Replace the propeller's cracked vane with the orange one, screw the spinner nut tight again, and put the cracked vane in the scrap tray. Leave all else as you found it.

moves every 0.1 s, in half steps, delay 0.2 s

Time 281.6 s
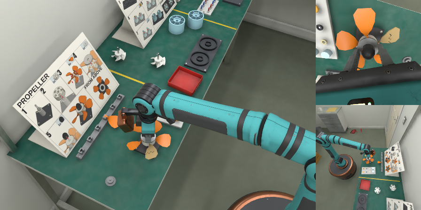C554 R498757400499600499494499400048

R502496499500586500500
R502498499500586500500
R501498497500586500500
R500498497500586500500
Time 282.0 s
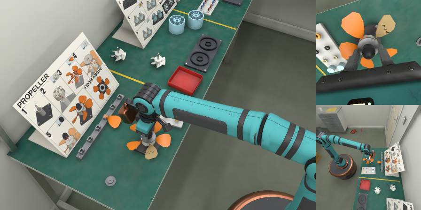C554 R498757400499600499450499413048

R501498499500576500500
R501498498500552500500
hold
hold
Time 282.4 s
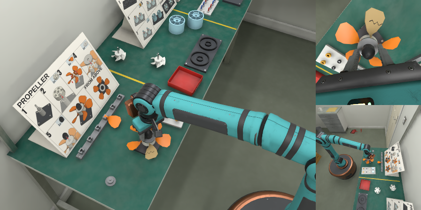C554 R498757400499600500415499448048

hold
R502498501
hold
hold
hold
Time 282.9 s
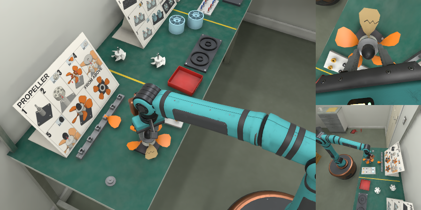C554 R498757400499600500411499455048

R501496498500500500495
hold
hold
R503498499500500500495
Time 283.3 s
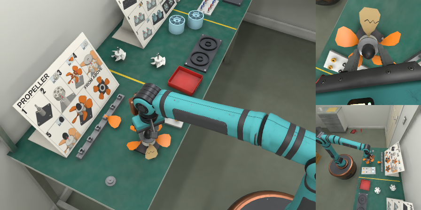C554 R498757400499600500411499455043

hold
R503498499500500500495
hold
R501498498500500500495
